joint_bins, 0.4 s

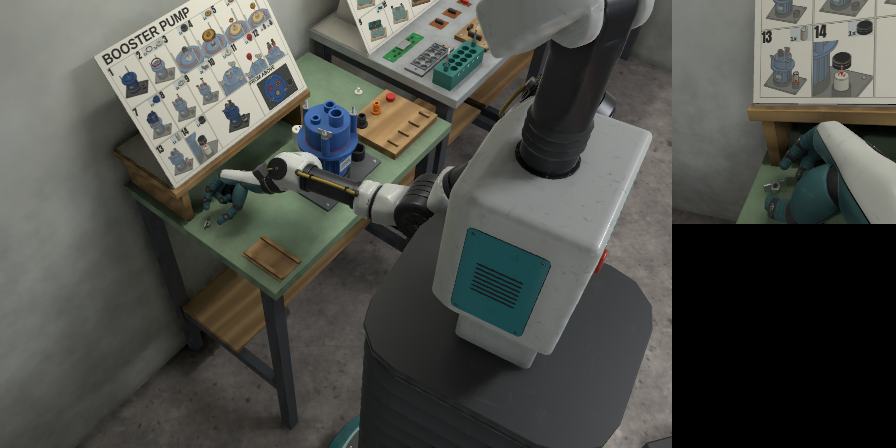R joints 25 -2 61 41 -33 2, 627 -103 823, 27 65 -71, 96 -24 15, 19, tips 15 23 124, 15 71 125, 7 44 74, -10 40 66, -21 39 59. Torso joints 430. Base. Camera -74 542 1898, 33 -54 -77, -86 -52 0

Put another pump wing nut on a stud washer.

131 118 121 87 137 177 50 128 128 128 128 128 128 128 128 128 128 128 128 128 128 128 128 128 128 128
